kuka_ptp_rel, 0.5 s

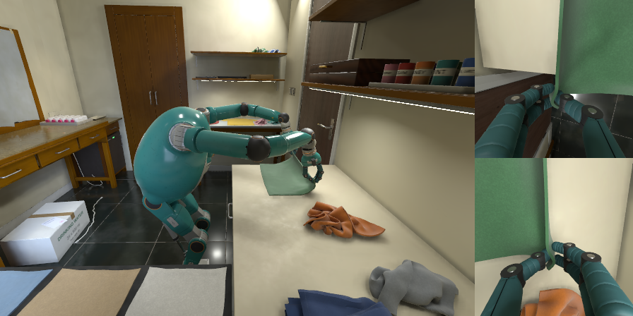R joints 103 58 -71 78 -98 72 -137, 678 -198 882, 33 8 -94, 94 0 33, 0, tips 0 -11 147, 12 5 147, -12 5 147. L joints 110 60 -83 78 -92 66 -137, 679 200 881, 33 -8 -94, -94 1 -33, 0, tips 0 6 147, 12 -7 148, -12 -4 147. Torso joints 398. Base. Camera 262 -1129 1347, 4 93 -36, 100 -3 1

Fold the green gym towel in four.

R: PTP_REL {A1 0.02, A2 -0.19, A3 -0.01, A4 -0.38, A5 -0.04, A6 -0.11, A7 -0.17}
L: PTP_REL {A1 -0.05, A2 -0.06, A3 0.00, A4 -0.20, A5 -0.06, A6 -0.17, A7 -0.12}
